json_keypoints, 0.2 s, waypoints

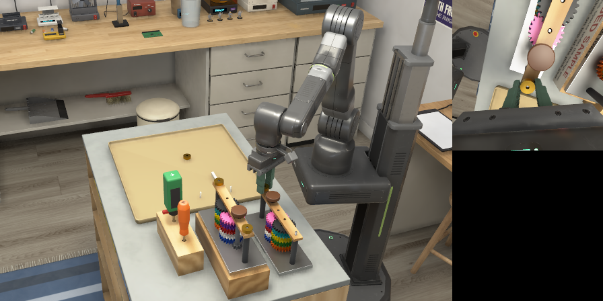R 364 366 127, 0 0 -100, 77 64 0, 26. Base. Camera 657 1628 1084, -12 -83 -55, -99 12 3
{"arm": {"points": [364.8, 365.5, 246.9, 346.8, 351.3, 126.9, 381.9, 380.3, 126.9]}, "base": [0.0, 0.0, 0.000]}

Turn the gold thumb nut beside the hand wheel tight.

{"arm": {"points": [365.0, 364.6, 247.9, 355.1, 362.8, 127.9, 374.7, 367.4, 127.9]}, "base": [0.1, 0.0, 0.000]}
